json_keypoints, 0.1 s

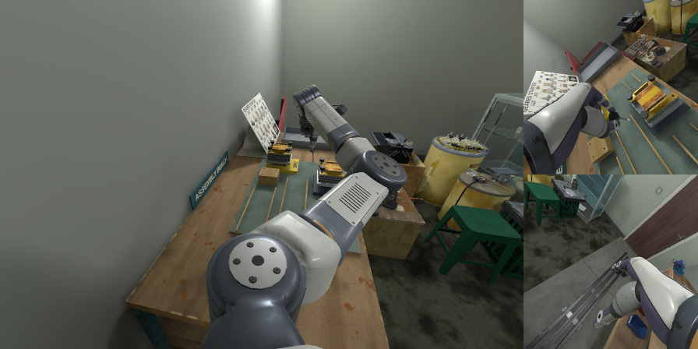R 625 1 274, 0 0 -100, 100 0 0, 96, tips 15 -12 123, 21 106 124, 4 106 125, -13 107 122, -28 104 102. L 348 825 210, 4 1 -100, -47 -88 -2, 6, tips 15 -31 125, 16 -60 126, 7 -45 64, -10 -43 56, -22 -42 51. Base. Head 83 31. Camera 61 89 552, 10 85 -52, 99 -12 0
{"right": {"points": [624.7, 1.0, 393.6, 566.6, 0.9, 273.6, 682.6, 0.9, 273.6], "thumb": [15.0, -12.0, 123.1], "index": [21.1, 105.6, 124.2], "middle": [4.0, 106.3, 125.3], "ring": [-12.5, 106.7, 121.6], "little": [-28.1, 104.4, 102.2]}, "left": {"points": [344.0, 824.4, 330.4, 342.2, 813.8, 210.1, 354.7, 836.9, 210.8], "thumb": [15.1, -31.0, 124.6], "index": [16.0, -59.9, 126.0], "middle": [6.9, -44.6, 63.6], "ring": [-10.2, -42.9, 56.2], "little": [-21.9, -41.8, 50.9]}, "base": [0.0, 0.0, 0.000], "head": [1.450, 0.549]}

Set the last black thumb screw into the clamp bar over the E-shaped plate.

{"right": {"points": [624.5, 1.0, 393.6, 566.5, 1.0, 273.6, 682.5, 1.1, 273.5]}, "left": {"points": [398.6, 803.4, 330.6, 396.5, 795.3, 210.5, 407.1, 812.3, 210.8], "thumb": [16.4, -45.4, 120.1], "index": [18.2, -44.7, 120.8], "middle": [6.8, -44.3, 63.5], "ring": [-10.3, -42.9, 56.6], "little": [-21.2, -41.7, 51.2]}, "base": [0.1, 0.0, 0.000]}
